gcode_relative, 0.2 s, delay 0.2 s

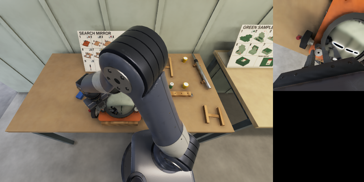R 293 357 110, 0 0 -100, 69 -72 0, 25. Base. Head 0 57. Camera 10 154 716, 54 0 -84, 0 -100 0

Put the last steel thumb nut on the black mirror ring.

G91 G1 X0.0 Y-0.1 Z-3.3 A0.0 B0.0 C0.0 S10.0
